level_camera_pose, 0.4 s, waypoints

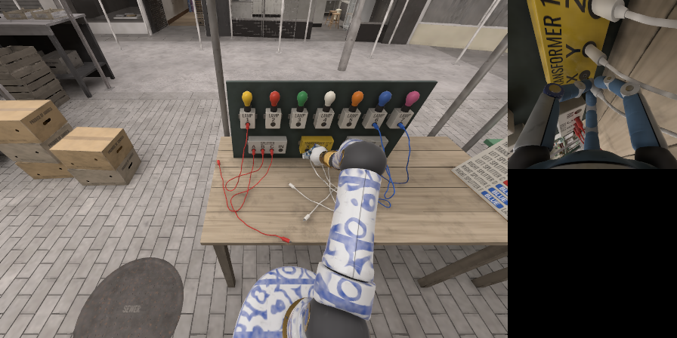R 287 666 756, -19 56 81, -31 75 -59, 10, tips 0 -10 144, 13 4 146, -14 6 146. Base. Head 0 46. Camera 774, 0 72 70, 100 0 0
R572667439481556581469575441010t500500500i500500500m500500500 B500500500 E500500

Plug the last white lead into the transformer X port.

R571667439481556581469575441000t500503499i489497495m509497495 E499500
